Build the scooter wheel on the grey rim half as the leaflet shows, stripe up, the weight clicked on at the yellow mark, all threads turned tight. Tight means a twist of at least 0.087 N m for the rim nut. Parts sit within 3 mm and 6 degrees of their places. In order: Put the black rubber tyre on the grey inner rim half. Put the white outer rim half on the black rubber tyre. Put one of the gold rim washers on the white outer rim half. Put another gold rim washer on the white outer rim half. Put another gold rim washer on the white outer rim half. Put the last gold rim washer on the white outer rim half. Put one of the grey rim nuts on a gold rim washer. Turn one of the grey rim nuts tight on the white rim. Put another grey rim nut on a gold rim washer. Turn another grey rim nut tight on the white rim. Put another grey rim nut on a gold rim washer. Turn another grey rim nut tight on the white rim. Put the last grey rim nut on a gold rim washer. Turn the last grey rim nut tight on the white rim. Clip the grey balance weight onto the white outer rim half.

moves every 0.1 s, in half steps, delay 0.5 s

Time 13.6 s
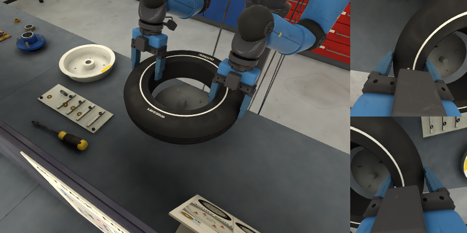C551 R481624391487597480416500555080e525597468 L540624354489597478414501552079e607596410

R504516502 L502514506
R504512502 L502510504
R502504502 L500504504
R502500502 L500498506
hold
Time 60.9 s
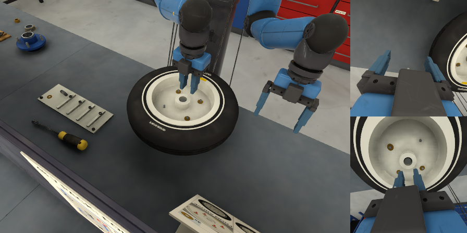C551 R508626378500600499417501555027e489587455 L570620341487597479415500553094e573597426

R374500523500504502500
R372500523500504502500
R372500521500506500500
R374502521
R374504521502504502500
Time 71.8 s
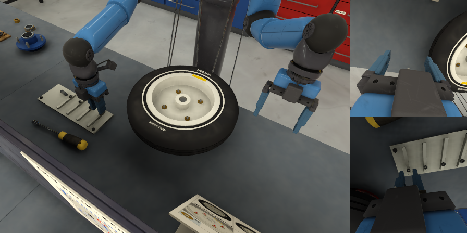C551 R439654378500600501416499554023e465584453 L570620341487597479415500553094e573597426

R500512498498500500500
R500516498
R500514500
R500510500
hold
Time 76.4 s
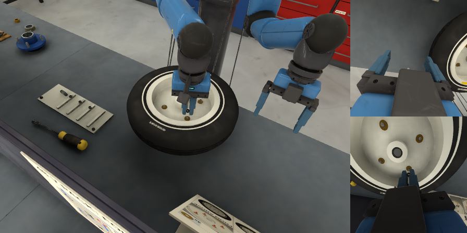C551 R514631357500600501600500494009e495571435 L570620341487597479415500553094e573597426

R500508502
R500514502
R500518500
R500518500
R500514500
R500514500
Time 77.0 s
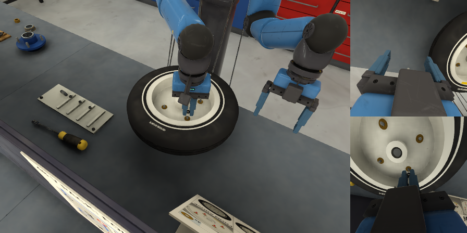C551 R514632358500600501600500494009e495571435 L570620341487597479415500553094e573597426

R500512500
R500508502
R500504500
hold
hold
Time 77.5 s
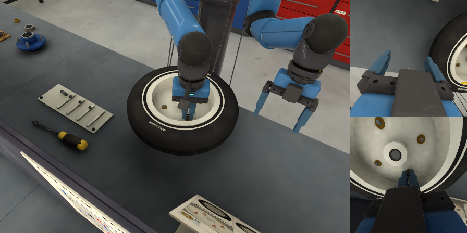C551 R514636358500600500600500494009e495571435 L570620341487597479415500553094e573597426

hold
R500502502500548500500
R500502502500596500500
R500502502500612500500
R500502502500614500500
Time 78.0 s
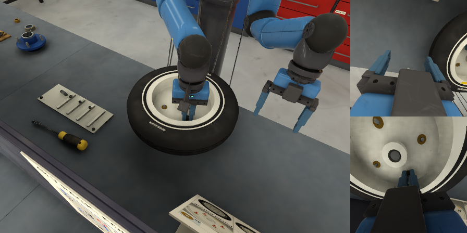C551 R514637358500600500600500494009e496571435 L570620342487597479415500553094e573597426

R500502502500616500500
R500502502502616500500
R500502502502616500500
R500502502500616500500
R500502502500616500500
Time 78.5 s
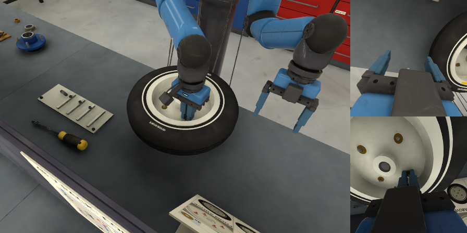C551 R514637358500600500567500425009e495571435 L570620341487597479415500553094e573597426

R500502502502616500500
R500502502502614500500
R500502502502616500500
R500502502500616500500
R500500502500614500500
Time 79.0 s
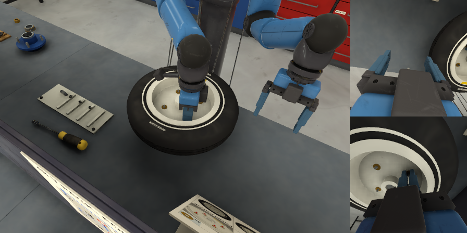C551 R514637358500600500475500403009e495572435 L570620341487597479415500553094e573597426

R500500502500616500500
R500500502502616500500
R500500502502614500500
R500500502500614500500
R500500502500614500500
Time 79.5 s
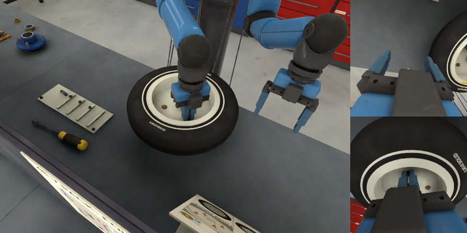C551 R514637358500600500401500487009e495572435 L570620341487597479415500553094e573597426

R500500502500614500500
R500500502500616500500
R500500502500614500500
R500500502500614500500
R500500502500614500500
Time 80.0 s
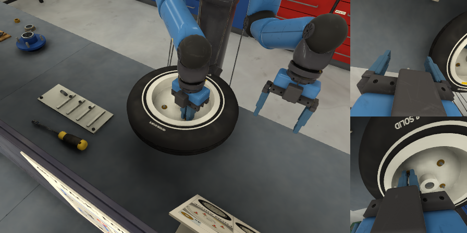C551 R514637358500600500443500582009e495571435 L570620341487597479415500553094e573597426

R500500502502614500500
R500500502502606500500
R500500502500566500500
R500500502500524500500
hold
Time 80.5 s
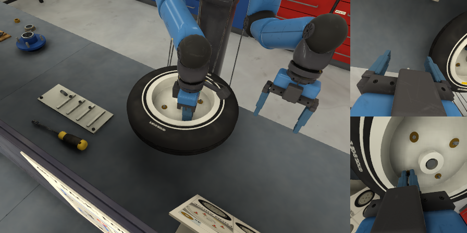C551 R514637358500600500536500593009e495572435 L570620341487597479415500553094e573597426

hold
R500500502500498500510
R500500502500498500509
hold
hold
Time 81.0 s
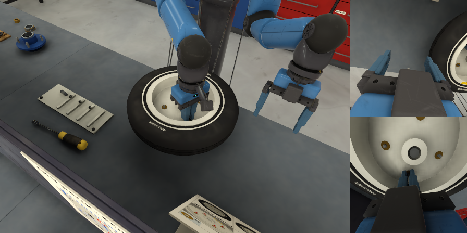C551 R514638358500600500584500554009e495571435 L570620341487597479415500553094e573597426

hold
R500498500500500500500
R500498498500492500500
R500498498500452500500
R500500500500410500500
R500500500500390500500
R500500500500384500500
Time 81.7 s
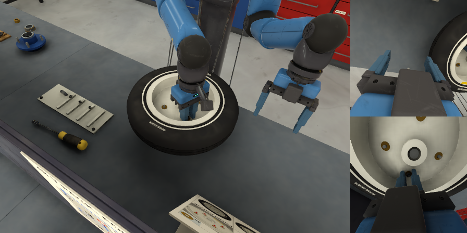C551 R514638358500600500584500555018e495572435 L570620341487597479415500553094e573597426

R500498500500384500500
R500498502500386498500
R500500502500386498500
R498500500500384500500
R500500500500384500500
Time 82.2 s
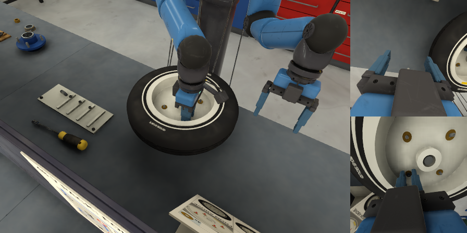C551 R514638358500600500520500598018e496571435 L570620341487597479415500553094e573597426

R500498500500386500500
R500500500500386500500
R500500500500384500500
R500498500500384500500
R500498502500386498500
